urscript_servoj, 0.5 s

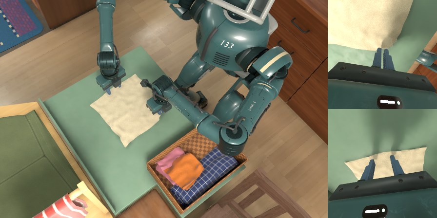R joints 107 36 -117 98 -78 71 142, 475 -171 27, -1 0 -100, -100 -8 1, 44. L joints 98 23 -101 109 95 -80 -4, 382 35 41, -1 -1 -100, -100 -1 1, 7. Torso joints 247. Base. Camera 734 437 1212, -28 -31 -91, -79 61 4
servoj([1.8595, 0.6333, -2.0482, 1.7052, -1.3627, 1.2474, 2.4709]) # right
rq_move(154) # right
servoj([1.7135, 0.3931, -1.7658, 1.9086, 1.6575, -1.3898, -0.0697]) # left
rq_move(238) # left
set_torso([0.247])
set_base([0.000, 0.000, 0.0000])

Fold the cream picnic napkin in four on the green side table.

servoj([1.8404, 0.6263, -2.0554, 1.7012, -1.3778, 1.2294, 2.4770]) # right
servoj([1.6886, 0.3666, -1.7980, 1.9878, 1.6135, -1.3510, 0.0386]) # left
rq_move(254) # left
set_torso([0.250])
